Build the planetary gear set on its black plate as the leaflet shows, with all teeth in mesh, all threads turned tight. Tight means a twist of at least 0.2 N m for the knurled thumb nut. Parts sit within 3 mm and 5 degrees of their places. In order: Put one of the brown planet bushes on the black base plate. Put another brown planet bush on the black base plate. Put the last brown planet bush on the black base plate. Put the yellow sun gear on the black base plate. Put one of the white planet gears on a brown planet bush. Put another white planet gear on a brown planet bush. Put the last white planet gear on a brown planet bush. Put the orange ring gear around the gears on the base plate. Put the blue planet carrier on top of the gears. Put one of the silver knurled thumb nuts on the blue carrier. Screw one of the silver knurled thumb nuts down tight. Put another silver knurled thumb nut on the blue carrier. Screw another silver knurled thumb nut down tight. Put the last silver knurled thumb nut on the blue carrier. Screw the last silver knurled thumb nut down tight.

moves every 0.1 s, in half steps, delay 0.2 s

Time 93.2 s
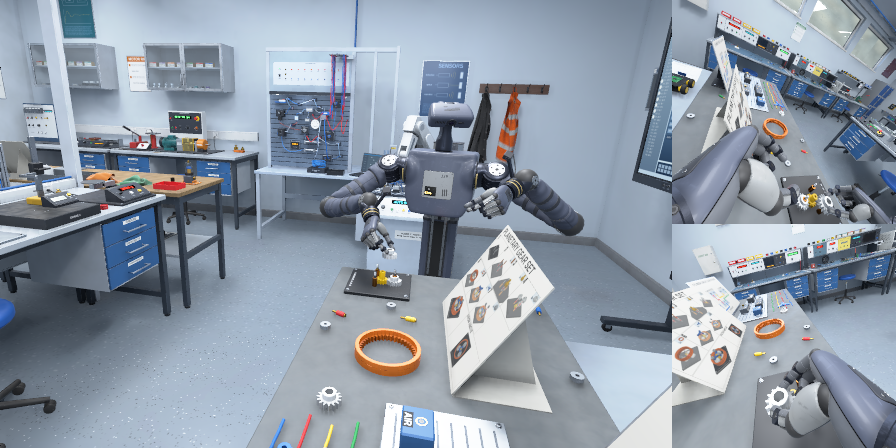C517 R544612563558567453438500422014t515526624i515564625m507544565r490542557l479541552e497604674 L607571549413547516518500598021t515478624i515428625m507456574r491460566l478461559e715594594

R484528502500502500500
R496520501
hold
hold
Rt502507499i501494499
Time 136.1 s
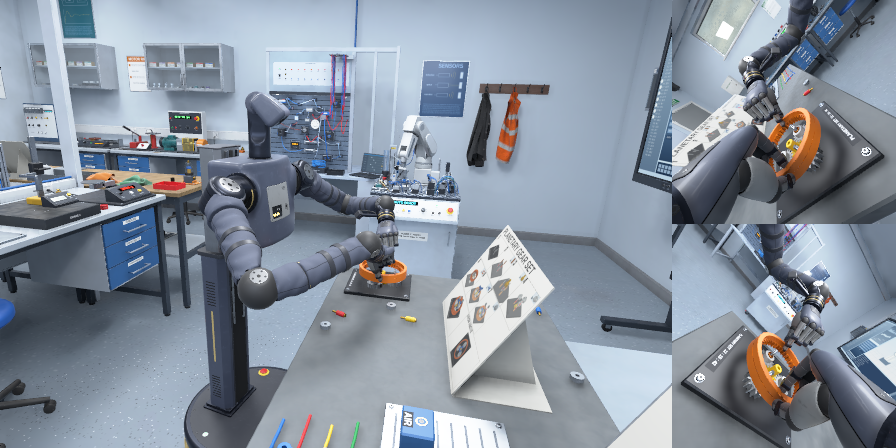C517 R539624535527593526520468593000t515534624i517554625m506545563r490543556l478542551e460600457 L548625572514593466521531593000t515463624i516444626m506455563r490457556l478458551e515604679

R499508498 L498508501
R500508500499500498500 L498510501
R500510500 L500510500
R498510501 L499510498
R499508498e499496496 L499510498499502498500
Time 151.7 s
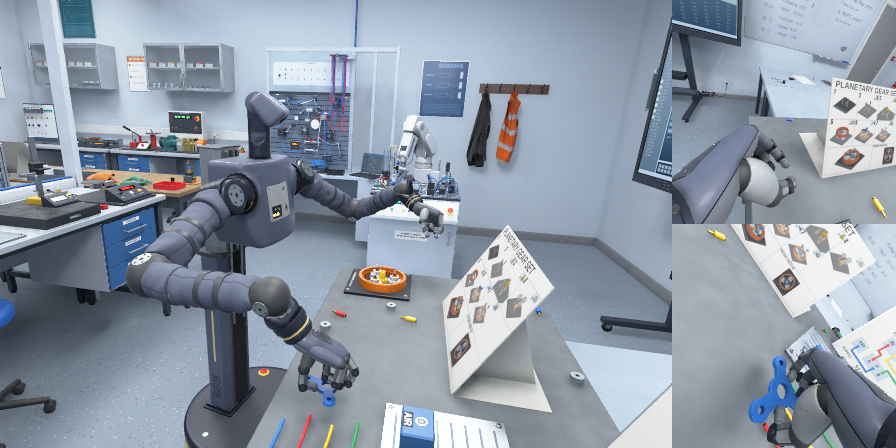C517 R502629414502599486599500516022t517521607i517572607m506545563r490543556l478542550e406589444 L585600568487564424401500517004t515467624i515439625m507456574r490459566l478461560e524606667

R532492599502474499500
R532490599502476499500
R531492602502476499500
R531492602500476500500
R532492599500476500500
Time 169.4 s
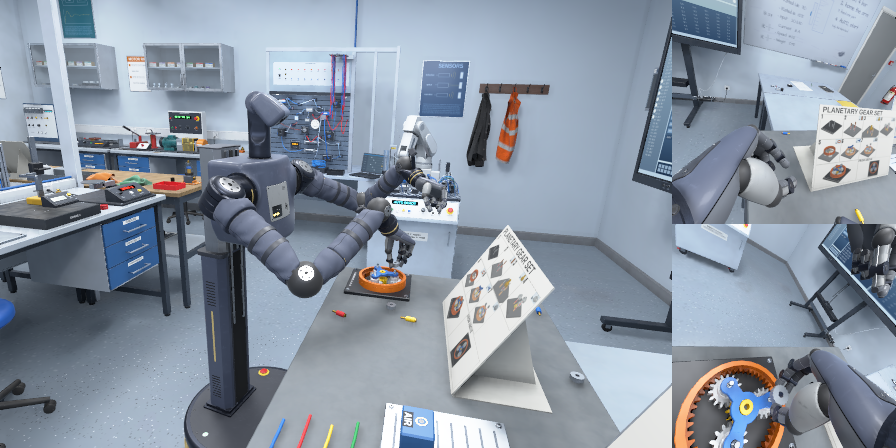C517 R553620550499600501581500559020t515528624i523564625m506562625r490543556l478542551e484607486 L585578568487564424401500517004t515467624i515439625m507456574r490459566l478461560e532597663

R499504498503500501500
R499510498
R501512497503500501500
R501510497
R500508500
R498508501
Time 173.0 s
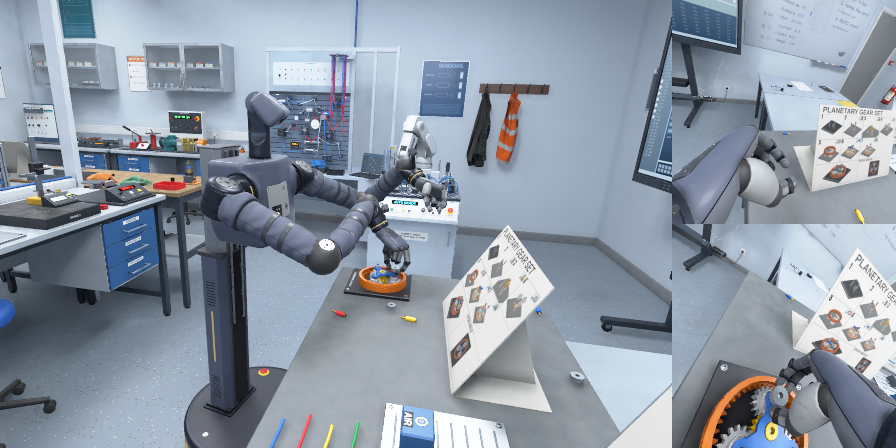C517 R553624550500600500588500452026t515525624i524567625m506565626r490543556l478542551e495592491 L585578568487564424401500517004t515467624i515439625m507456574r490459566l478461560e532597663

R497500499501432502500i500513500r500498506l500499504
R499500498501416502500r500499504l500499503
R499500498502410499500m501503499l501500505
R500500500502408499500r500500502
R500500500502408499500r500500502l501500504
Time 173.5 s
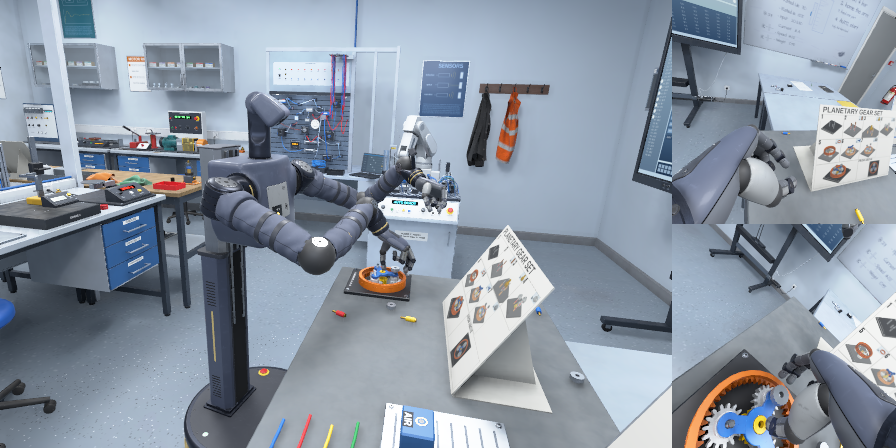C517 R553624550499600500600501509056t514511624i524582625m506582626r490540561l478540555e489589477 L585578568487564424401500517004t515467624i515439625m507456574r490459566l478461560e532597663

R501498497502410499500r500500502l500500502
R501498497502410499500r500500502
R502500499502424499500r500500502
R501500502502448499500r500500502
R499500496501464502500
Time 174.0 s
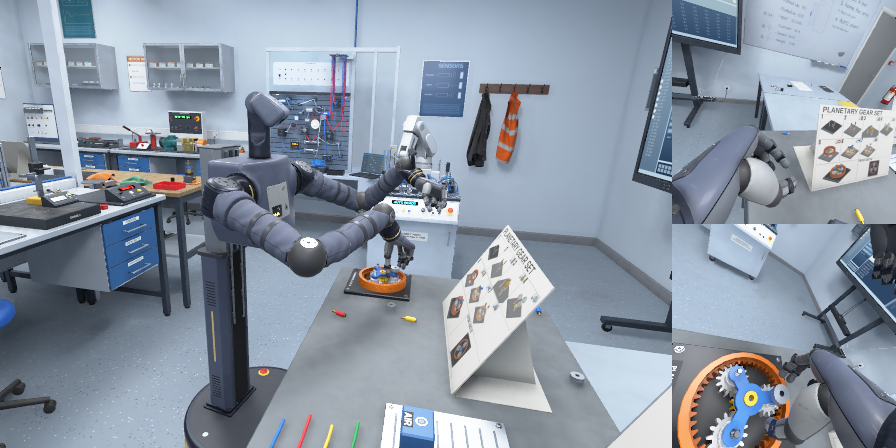C517 R553624550500600500558501581057t514511624i524583625m507583625r490540565l479539559e487587473 L585578568487564424401500517004t515467624i515439625m507456574r490459566l478461560e532597663

R495500487501472502500
R495500485500480500500
R497500491500490500500
hold
hold
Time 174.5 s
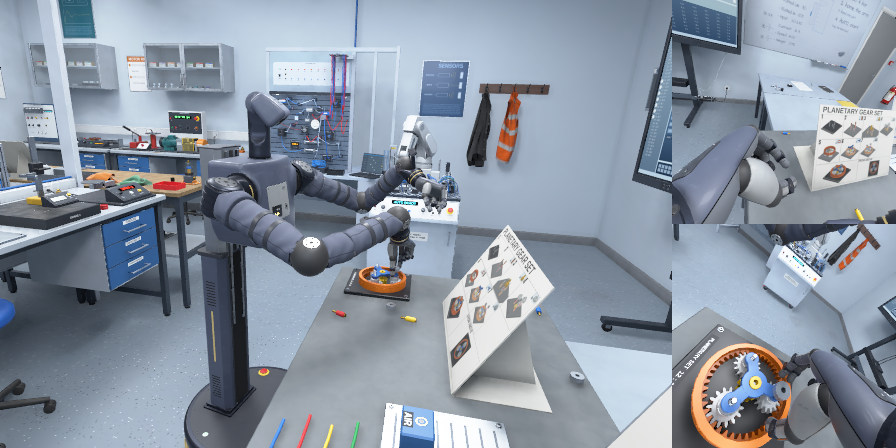C517 R552624548499600500533500595057t514511624i524583625m507583625r490540566l479539559e488587475 L585578568487564424401500517004t515467624i515439625m507456574r490459566l478461560e532597663

hold
hold
R496500489
R497500480
R513500476
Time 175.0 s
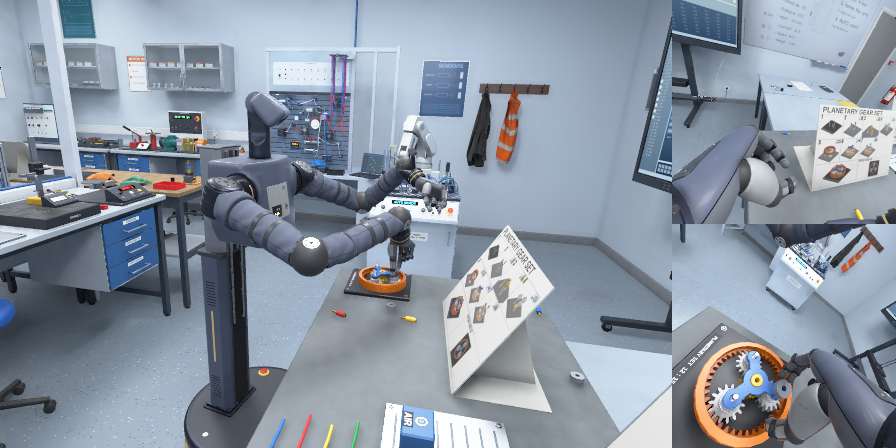C517 R552624548499600500532500595057t514511624i524583625m507583625r490540566l479539559e487587474 L585578568487564424401500517004t515467624i515439625m507456574r490459566l478461560e532597663

R529500475
R528500471i499495500
R512500468i498492500
R495500468i499491500
R480500473i499490500
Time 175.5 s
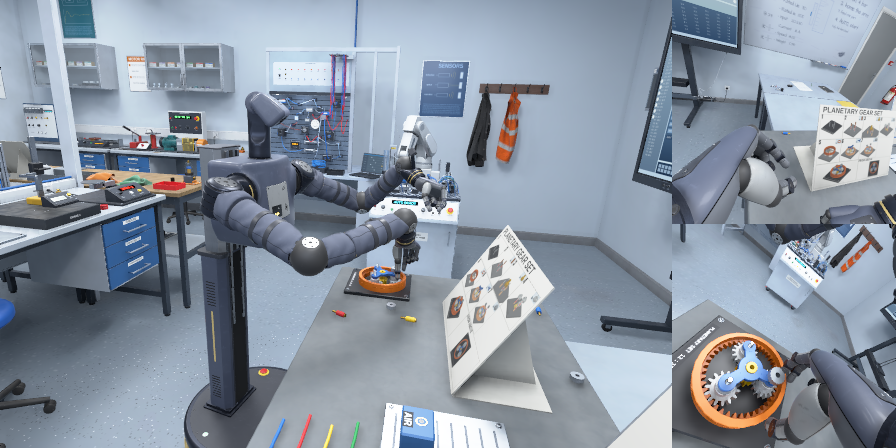C517 R556624542499600501532500595060t514511624i524589625m507583625r490540566l479539559e487587474 L585578569487564424401500517004t515467624i515439625m507456574r490459566l478461560e532597663

R464500488i501491500
R453500504i502494500
R453502517i502499500
R458502524i501503500
R469504532i500505500 L499500504
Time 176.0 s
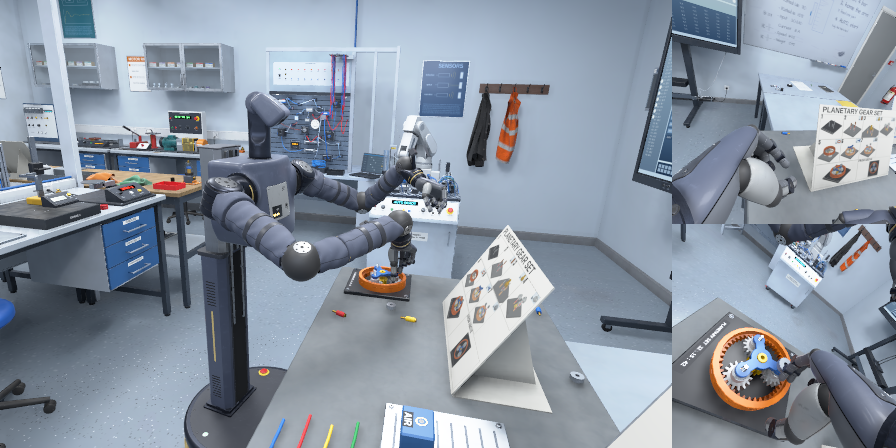C517 R549623538500600500533500594053t514511624i523577625m505580625r490540566l479539559e482588468 L585578568487564424401500517004t515467624i515439625m507456574r490459566l478461560e532597663

R487506535i500505500m502509502
R506506534m501511503
R520504527m501513503
R536504510m500511502
R547502494m499505500 L501500497
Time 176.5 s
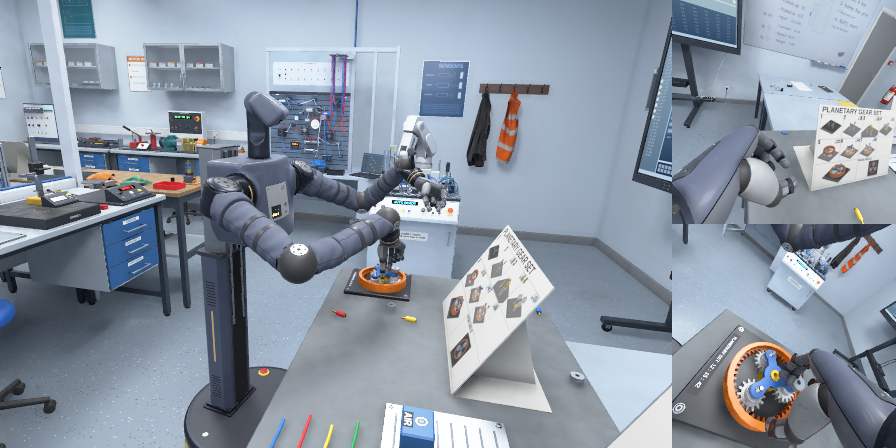C517 R545624545499600501532500595056t514511624i524582625m508581625r490540566l479539559e484589470 L585578569487564424401500517004t515467624i515439625m507456574r490459566l478461560e532597664

R545500484m498500500
R539498477m499497499
R528500471m499495499
R510502469i498492500m500495499
R493500469i499491501e485494478
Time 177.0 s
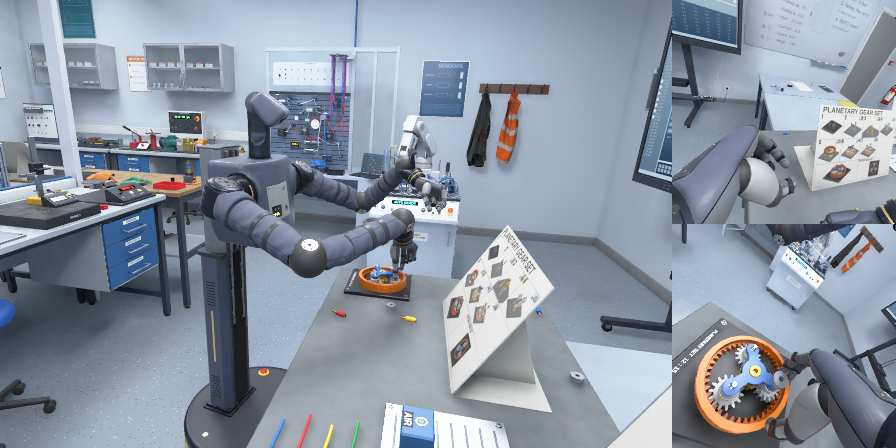C517 R556624543499600501532500595063t514511624i525589625m506587626r490540566l479539559e488588475 L585578569487564424401500517004t515467624i515439625m507456574r490459566l478461560e532597664

R478498476i500492500m500498500
R467498491
R453500506
R450500516i502501500
R455502523i502504501
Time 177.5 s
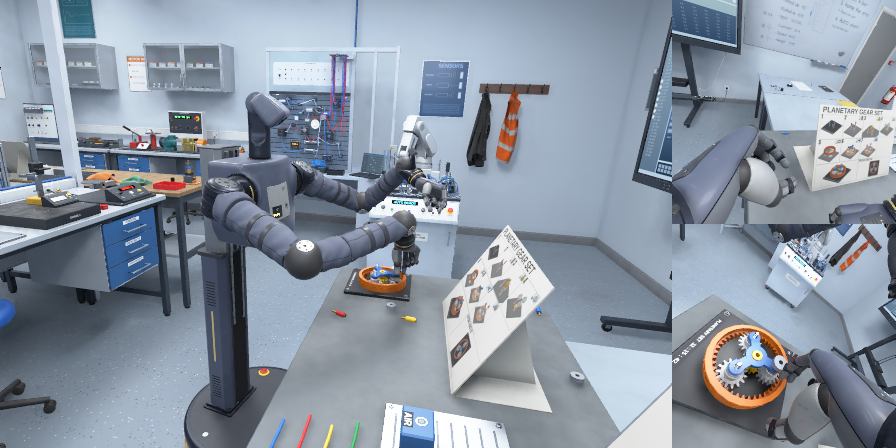C517 R552624537500600500533500594055t514511624i522578625m506583625r490540566l479539559e483588469 L585578568487564424401500517004t515467624i515439625m507456574r490459566l478461560e532597663

R467504533i501503501m502504501
R486506537i500502500m502508502 L499500504
R504506535m502511502
R520506527i500501500m501513502
R536504512i500501500m500513502
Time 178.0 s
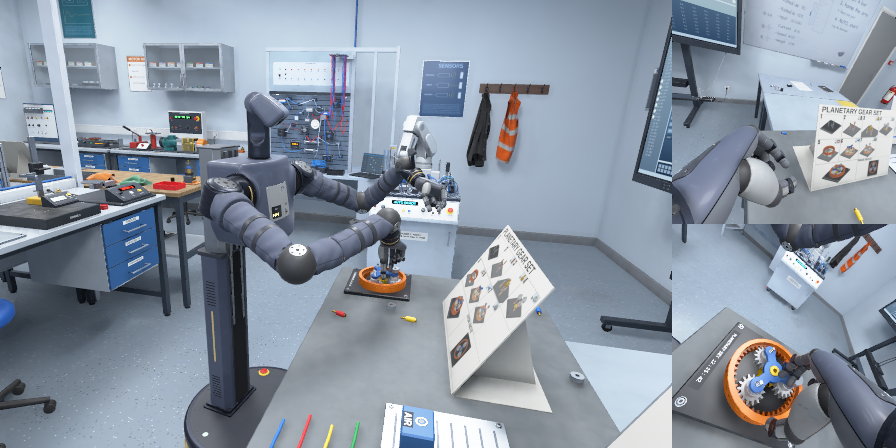C517 R544623543500600501532500595052t515511624i524582626m507575624r490540566l479539559e482589469 L585578568487564424401500517004t515467624i515439625m507456574r490459566l478461560e532597664

R547502496
R545502484m498501500 L501500496
R539500477m499496499
R525500470m499494499
R510500469i498492500
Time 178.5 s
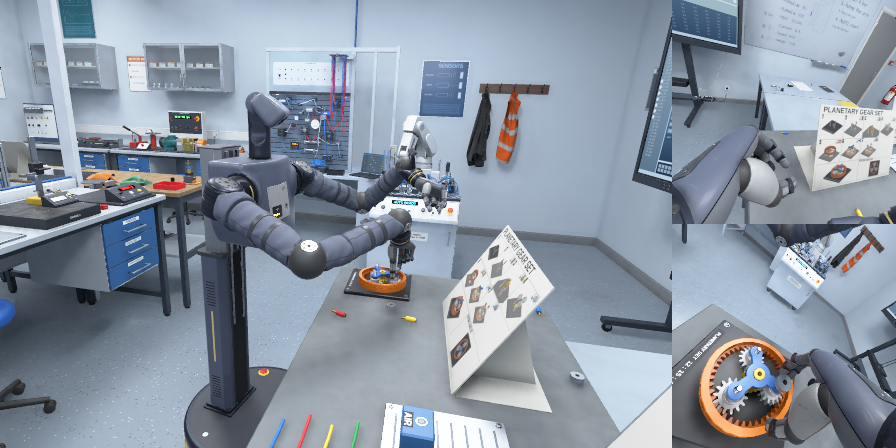C517 R554624545499600501532500595063t515511624i525588625m507589626r490540566l479539559e488588475 L585578569487564424401500517004t515467624i515439625m507456574r490459566l478461560e532597663

R492500471i499491500m500497500e486494479
R478500476i500492500
R464500490i501494500
R453500506i501498500
R451500518
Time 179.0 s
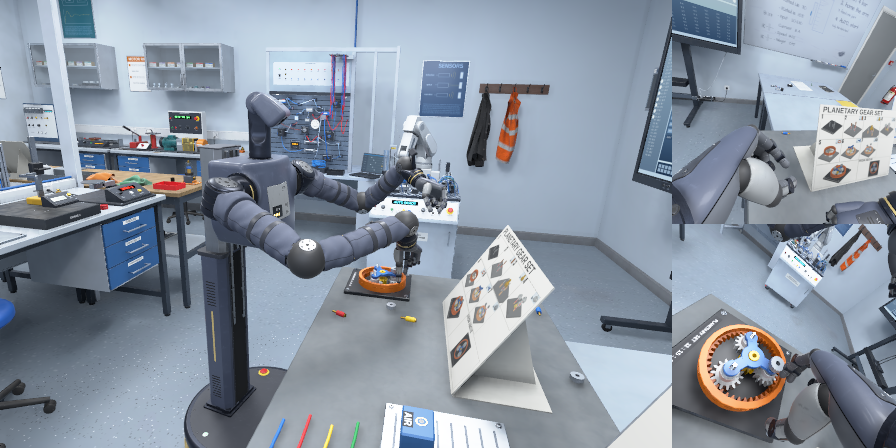C517 R554624537499600500533500594056t514511624i522579625m506583625r490540566l479539559e484588470 L585578568487564424401500517004t515467624i515439625m507456574r490459566l478461560e532597663

R458502524i501504500
R469504532i500504500 L499498504
R486504537m502509501
R505506537i500502500m502512502
R521506529m501513502
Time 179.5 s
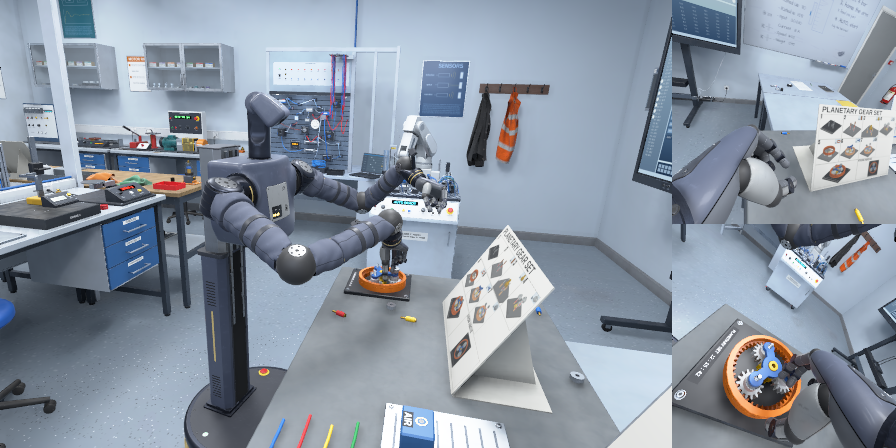C517 R544624541500600501533499594052t515511624i524581625m506575624r490540566l479539559e481589468 L585577568487564424401500517004t515467624i515439625m507456574r490459566l478461560e532597664

R540504522m500511502
R548500515m499505500 L501502497
R530500506m499499500
R509498501m499495499
L497498499
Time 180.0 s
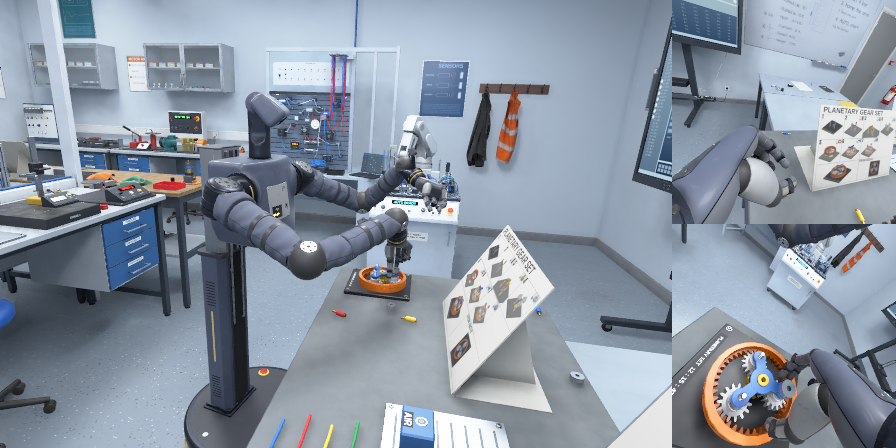C517 R552625548499600500532500595060t515511624i524582625m507589626r490540566l479539559e488589475 L585578569487564424401500517004t515467624i515439625m507456574r490459566l478461560e532597664

Rm499496500
R499500498
R497500491m500499500
R495500481
R513500476
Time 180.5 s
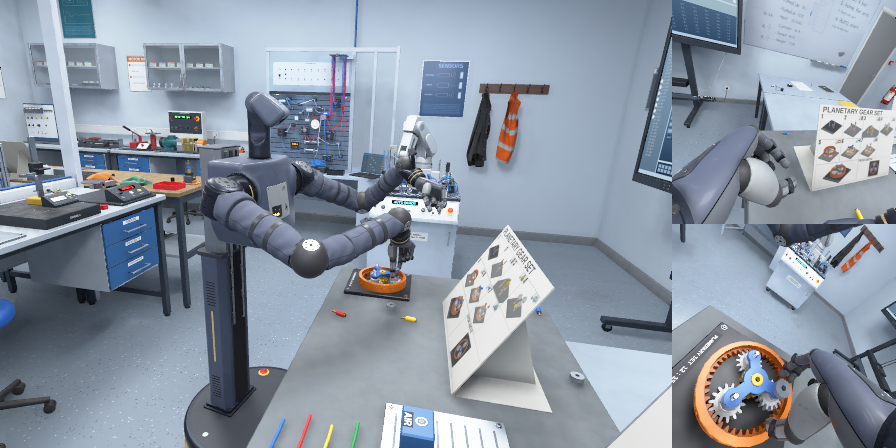C517 R552624547499600500532500595057t514511624i524582625m506583625r490540566l479539559e487589475 L585578568487564424401500517004t515467624i515439625m507456574r490459566l478461560e532597663

R530500476
R526500471i499495500
R509502467i498492500e493492488
R493502469i499491500
R480500475i500490500
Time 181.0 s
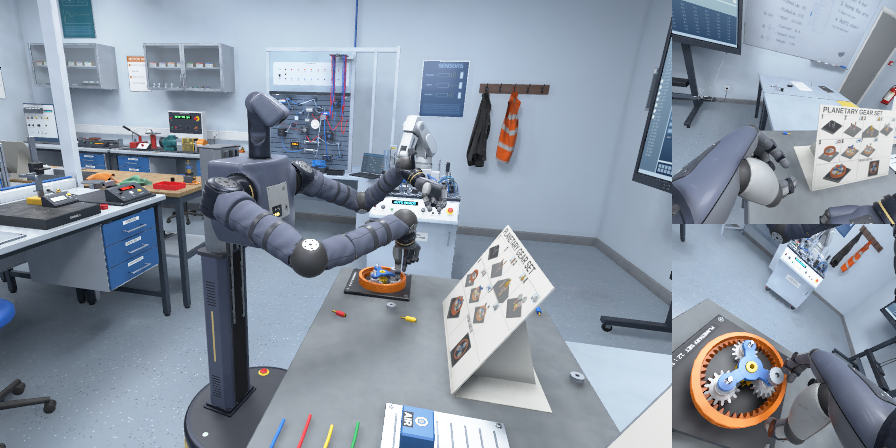C517 R557624542499600500532500595060t514511624i524588625m506583625r490540566l479539559e487588474 L585578569487564424401500517004t515467624i515439625m507456574r490459566l478461560e532597663

R464500490
R455500506i501498500
R455502516i501502501
R458502524i501504500
R469504532i501504500m502505501 L499500503
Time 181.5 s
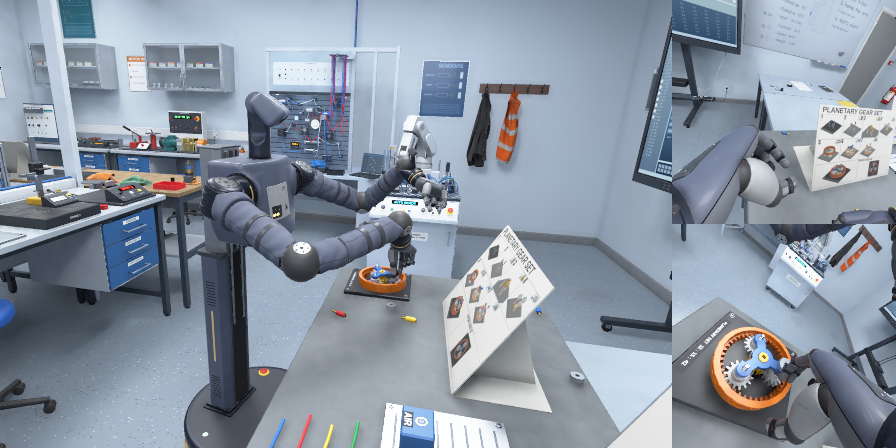C517 R549624538500600500533500594054t514511624i523578625m505580625r490540566l479539559e481589468 L585578568487564424401500517004t515467624i515439625m507456574r490459566l478461560e532597663

R487506535i500503500m502509502
R506506534m502511502 L501500504
R522506526m501512502
R536504510m500510501
R545500494 L501500497
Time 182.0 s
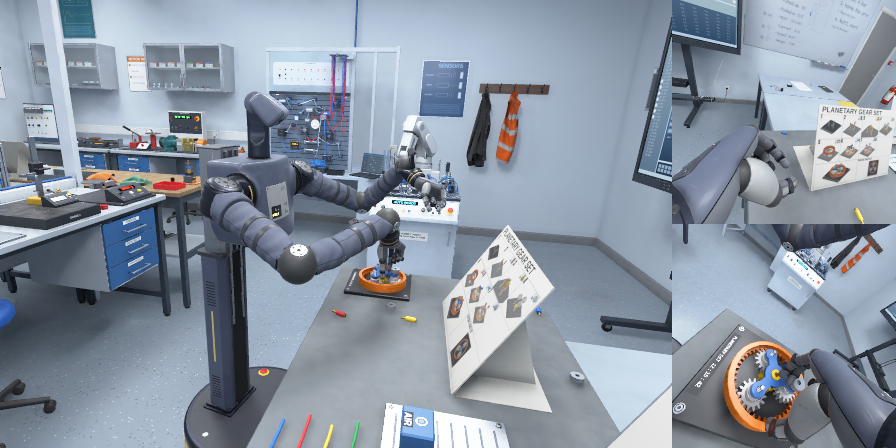C517 R545624545499600501532500595057t515511624i524583625m508582625r490540566l479539559e483590470 L585578569487564424401500517004t515467624i515439625m507456574r490459566l478461560e532597664

R545498484m498500500
R539500479m498497500
R528500471m499495500
R511502466i498493500m500495500e493492488
R493502469i499492500
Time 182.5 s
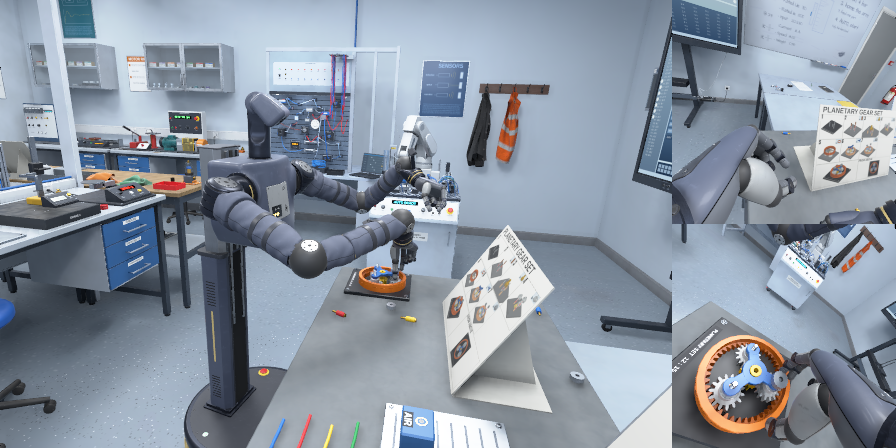C517 R556624543499600501532500595062t514511624i524589625m506587626r490540566l479539559e488588475 L585578569487564424401500517004t515467624i515439625m507456574r490459566l478461560e532597664

R478500476i500492500
R465500491
R456500508i502498500
R453500517i502502500
R455502523i502504500
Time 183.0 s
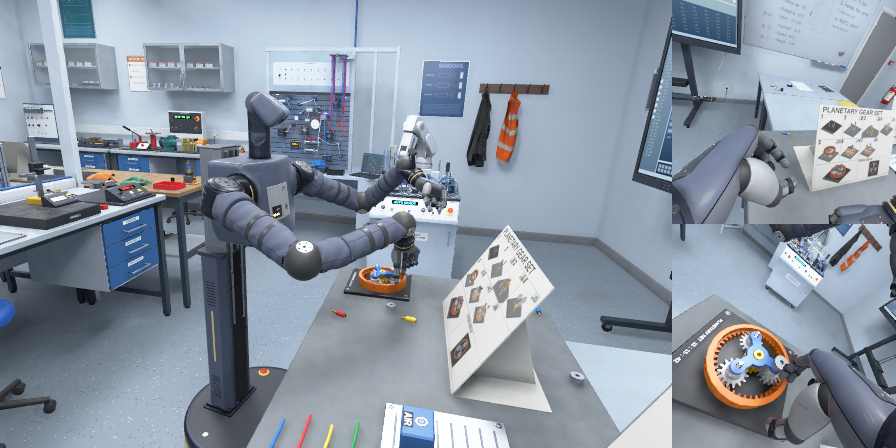C517 R552625537500600500533500594055t514511624i522577625m506583626r490540566l479539559e483589469 L585578568487564424401500517004t515467624i515439625m507456574r490459566l478461560e532597663

R467504533i500503500m502504500 L499498503
R486504537i500503500m502509501 L498498505
R507506536m502511501
R522506530m501512502
R540504522m500511502
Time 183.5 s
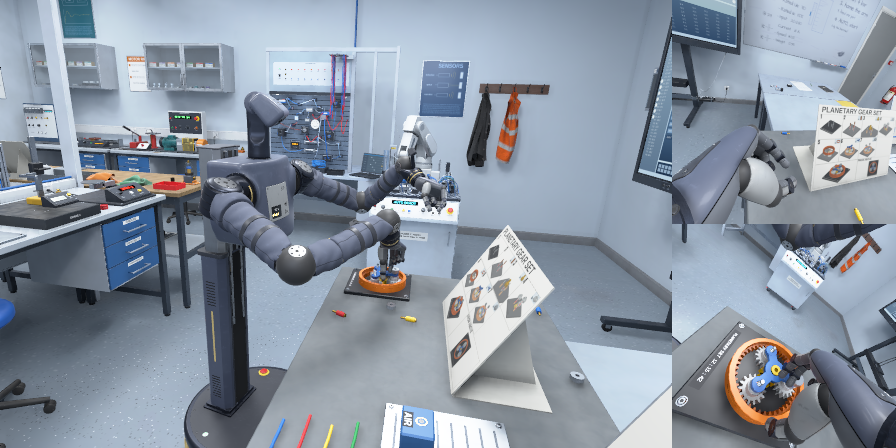C517 R544624543500600501532500595053t515511624i524582625m507576624r490540566l479539559e482590469 L585577568487564424401500517004t515467624i515439625m507456574r490459566l478461560e532597664

R549500512m499506501 L501502497
R530498506m499500500
Rm499496499
Rm499495499
R500500500m500496500 L499498498
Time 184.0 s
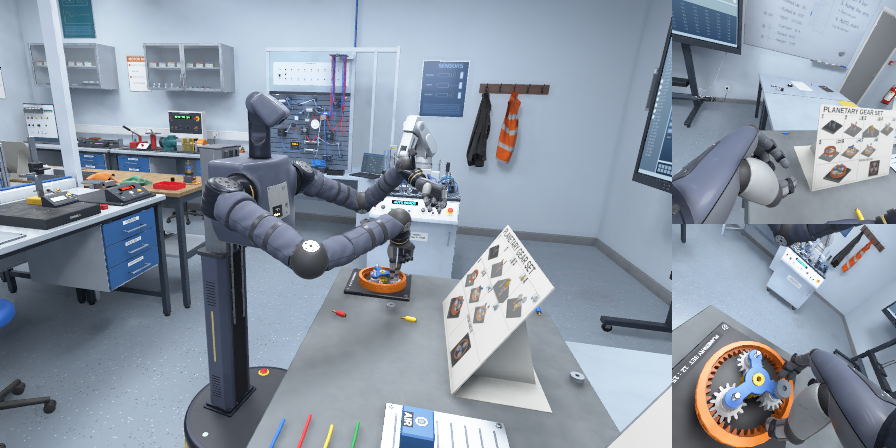C517 R553625548499600500532500595059t515511624i524582625m507588626r490540566l479539559e488589475 L585578569487564424401500517004t515467624i515439625m507456574r490459566l478461560e532597664

R499502498m500498500
R497500491
R497498480
R513500476
R528502477e508490505
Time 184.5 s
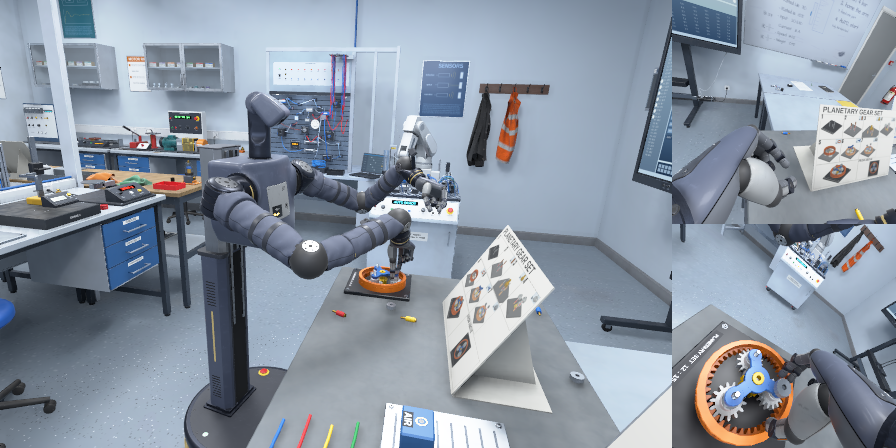C517 R552625546499600500532500595057t514511624i524583625m506583625r490540566l479539559e487589474 L585578568487564424401500517004t515467624i515439625m507456574r490459566l478461560e532597663

R526502471i498495500
R511502466i498492500
R493500469i499491500 L499500498
R482500475i500491500
R490498478
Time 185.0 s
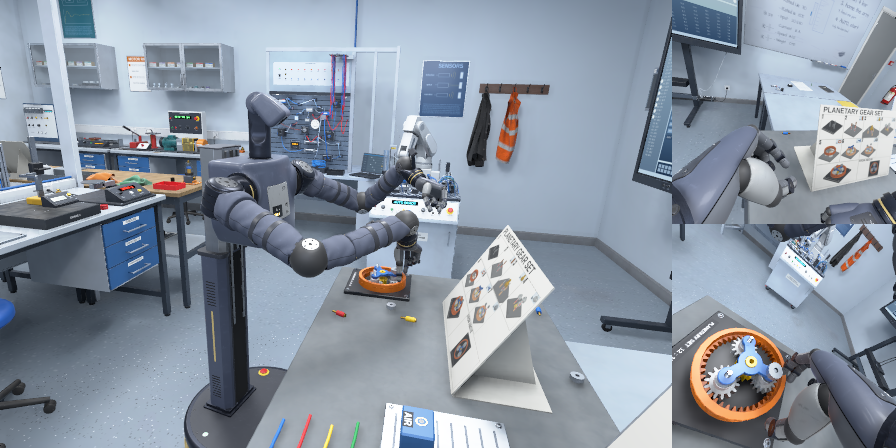C517 R557625540499600500532500595059t514511624i523585625m506583625r490540566l479539559e486588473 L586578568487564424401500517004t515467624i515439625m507456574r490459566l478461560e532597663

R503500484
R520500503i501502500
R527500526i500503500
R516500539i500503500
R499500545i500502500
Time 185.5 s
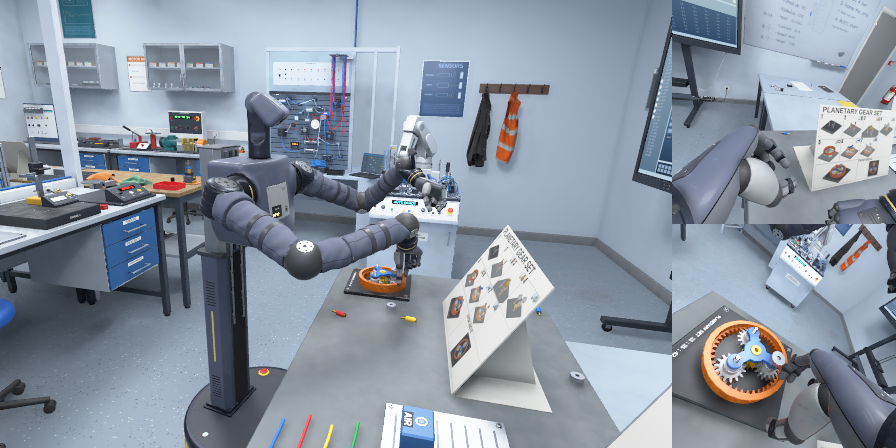C517 R557625537499600501532500595056t514511624i524580625m506583625r490540566l479539559e487588474 L585578568487564424401500517004t515467624i515439625m507456574r490459566l478461560e532597663

R475498541
R457498535e491502488
R468500518
hold
hold
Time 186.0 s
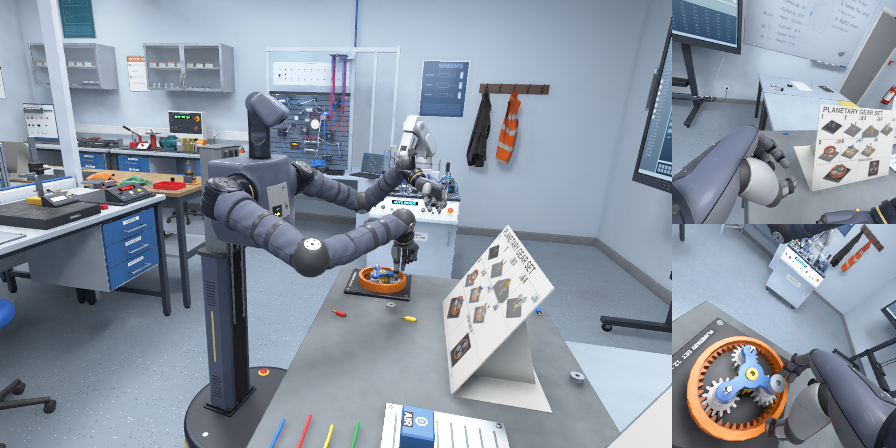C517 R553625548499600500532500595057t514511624i524582625m506583625r490540566l479539559e488588475 L585578568487564424401500517004t515467624i515439625m507456574r490459566l478461560e532597663

hold
R502502510500490500500t501504500i500496500m500496500
R502504518500480500500t501512500i500488500m500488500
R502502512500476500500t500512500i500488500m500488500
R501500504500470500500t500504500i500499500m500499500
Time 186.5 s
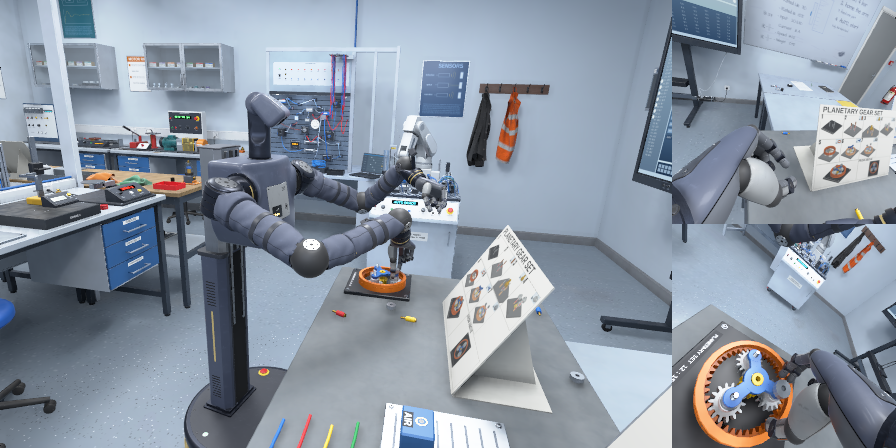C517 R553625549499600500527500596053t515513624i524580625m506581625r490540566l479539559e489588477 L585578568487564424401500517004t515467624i515439625m507456574r490459566l478461560e532597663

R502500499500450500500t500501500i500498500m500498500
R500500500500430500500
R500500500500422500500t500506499i500495500m500494499r500500498l500500499
R500500500500426500500t500501500i500499500m500499500r499500500l500499500
R500498500500444500500t500506499i500498499m500498499r500500499l500500499e528472554
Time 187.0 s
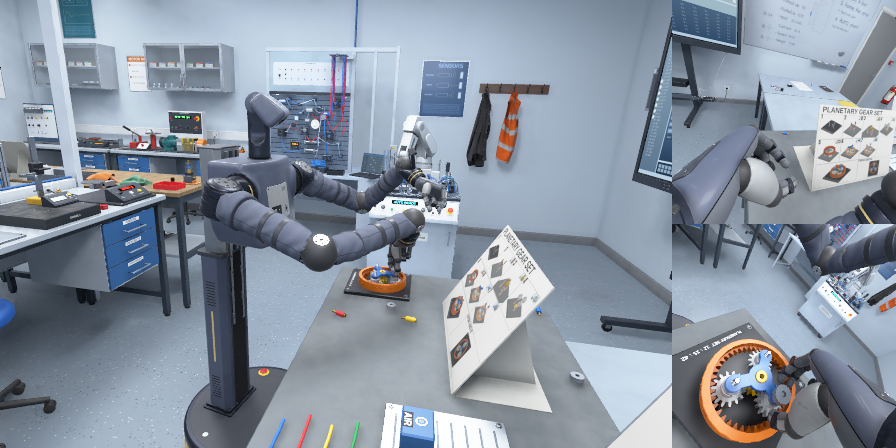C517 R553625550499600500480500598035t515521624i524571625m506571625r490540566l479539559e497586489 L585578568487564424401500517004t515467624i515439625m507456574r490459566l478461560e532597663

R497498499498462501500t501510498i500495499m500496499r500500497l501500497
R496498495498472501500t501511498i500494499m500495499e516470526
R497500497500478500500t500496501i501501501m500502501r500500502l500500502
R500500500500488500500t500494501r500500502l500500502e506482511
Rt500493501m500503501r500500502
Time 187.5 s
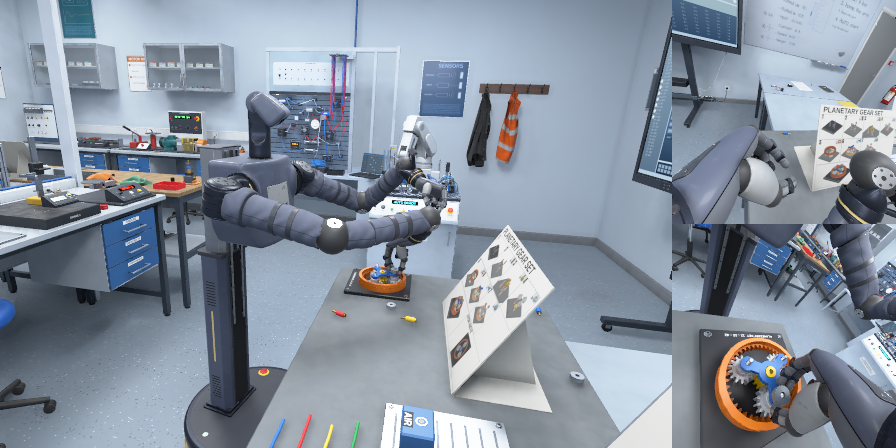C517 R553625550499600501441499581022t515529623i523566624m506567624r490540563l479539557e502579500 L585578568487564424401500517004t515467624i515439625m507456574r490459566l478461560e532597663

Rt500497500i500502500r500500501l500500501
Rt500499500
Rt500505500i500495500m500495500
R500500500500504500500i500496500
R500500500500512500500t500505500i500495500m500494500
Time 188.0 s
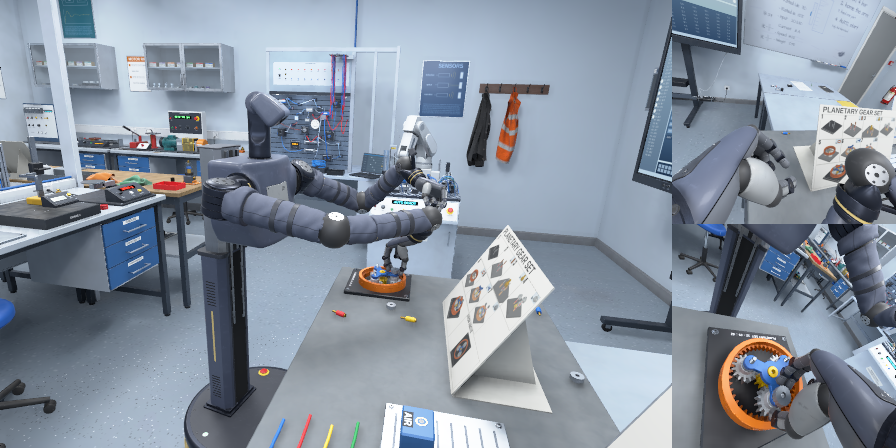C517 R553625550499600501438499579032t515523624i524569625m506570626r490540566l478539560e502578500 L585578568487564424401500517004t515467624i515439625m507456574r490459566l478461560e532597664

R499500498499526498500t500504500i500495500m500497500e489500464
R499500498499544498500t500501500i500495500m500500499
R499502498500568500500t501505499i499498499m500496498
R501502497500588500500t502517495i498493497m500489496r500501498l501500498
R503502497500598500500t503527490i498489496m499484494r500500497e454502415
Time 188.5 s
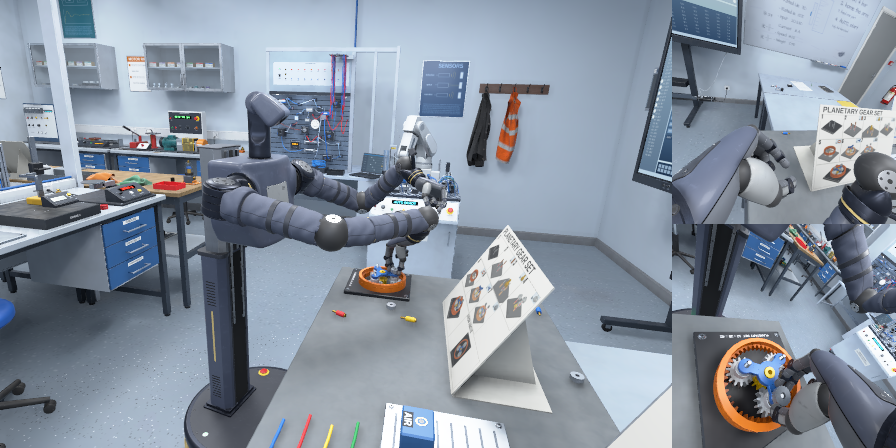C517 R553625550499600500461500592022t515528625i524563626m506567626r490540566l478539560e498580489 L585578569487564424401500517004t515467624i515439625m507456574r490459566l478461560e532597664

R501500497502598499500t503528489i498486495m499483493r500500497l501500497
R501500497501580497500i498485495m499482493r500500497
R502498499501558497500r500500497l501500497
R504498499502532499500t505527489i497486495r500500497
R503500497r500500497l500500498
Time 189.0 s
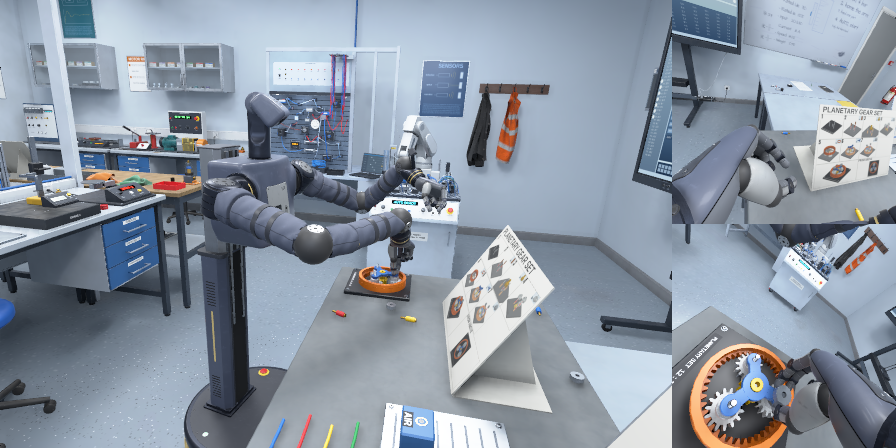C517 R553625550499600500540500592018t513531624i525562625m506565626r490540562l479539556e489578472 L585578569487564424401500517004t515467624i515439625m507456574r490459566l478461560e532597663

Rr500501497l500500498
hold
R503500497500504500500t507528489m499482492r500501498l500501498
R503500497498512501500
R503500497497522499500e497484492
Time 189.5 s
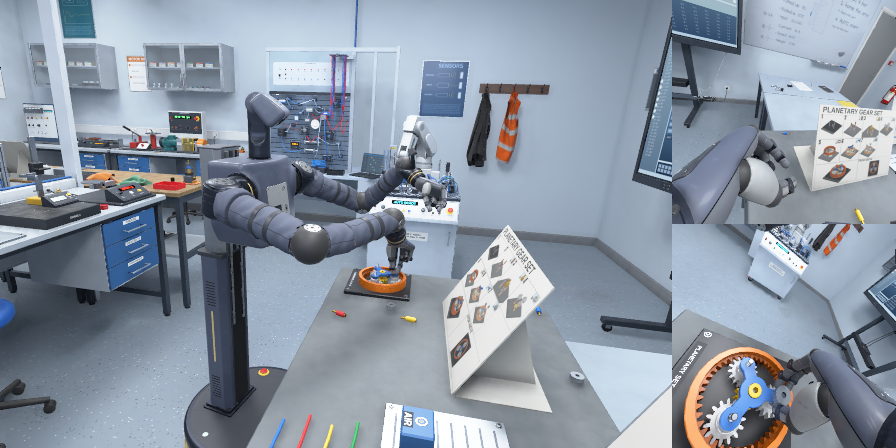C517 R553625551499600501548500588018t513531624i525562625m506565626r490541558l479539553e488578472 L585578569487564424401500517004t515467624i515439625m507456574r490459566l478461560e532597663

R503500497499530498500r499501499l500501499
R503498497500530500500
R502498495500520500500
Rr500502499l500501499
hold
